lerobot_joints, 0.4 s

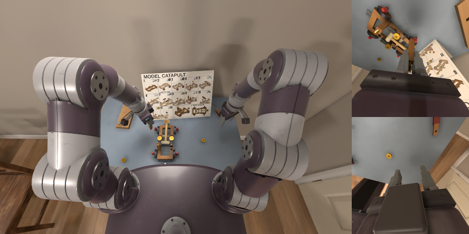R joints 12 17 25 109 0 30 -44, 395 -260 172, -1 1 -100, 52 -85 -1, 53. L joints -4 2 38 110 21 24 -72, 382 132 187, 10 -16 -98, 84 54 0, 15. Torso joints 746. Base. Head 0 57. Camera 12 0 808, 54 0 -84, 0 -100 0
{"right_j1.pos": 12.1, "right_j2.pos": 17.3, "right_j3.pos": 24.8, "right_j4.pos": 108.6, "right_j5.pos": 0.5, "right_j6.pos": 29.5, "right_j7.pos": -44.1, "right_grip.pos": 56, "left_j1.pos": -4.1, "left_j2.pos": 2.3, "left_j3.pos": 38.2, "left_j4.pos": 110.1, "left_j5.pos": 21.4, "left_j6.pos": 24.3, "left_j7.pos": -72.2, "left_grip.pos": 16, "t1.pos": 745.6, "forward.pos": 0.0, "left.pos": 0.0, "turn_left.pos": 0.0, "pan.pos": 0.0, "tilt.pos": 57.4}

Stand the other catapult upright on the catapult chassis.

{"right_j1.pos": 12.1, "right_j2.pos": 17.4, "right_j3.pos": 24.8, "right_j4.pos": 108.5, "right_j5.pos": 0.6, "right_j6.pos": 29.5, "right_j7.pos": -44.2, "right_grip.pos": 56, "left_j1.pos": -20.5, "left_j2.pos": -6.0, "left_j3.pos": 47.4, "left_j4.pos": 114.3, "left_j5.pos": 33.7, "left_j6.pos": 21.9, "left_j7.pos": -90.5, "left_grip.pos": 0, "t1.pos": 745.5, "forward.pos": -0.1, "left.pos": 0.2, "turn_left.pos": 0.0, "pan.pos": 0.0, "tilt.pos": 57.4}
